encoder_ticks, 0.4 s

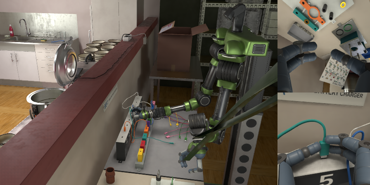R joints -14 7 71 123 -17 -42, 713 -97 182, 98 -20 5, -21 -97 14, 8, tips 0 -12 126, 12 11 129, -12 14 131. L joints 62 10 123 -25 -99 -113, 293 657 293, 36 20 -91, -65 75 -9, 25, tips 0 22 129, 12 -20 131, -12 -20 131. Torso joints 717. Base. Camera 360 1651 1097, 15 -91 -39, -99 -17 1
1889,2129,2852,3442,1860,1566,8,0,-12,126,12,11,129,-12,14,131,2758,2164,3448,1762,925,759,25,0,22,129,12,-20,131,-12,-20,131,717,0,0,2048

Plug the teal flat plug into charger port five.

1890,2139,2816,3506,1845,1500,0,0,0,119,12,0,123,-12,0,123,2756,2165,3446,1760,925,760,25,0,21,130,12,-21,131,-12,-21,131,716,0,0,2048
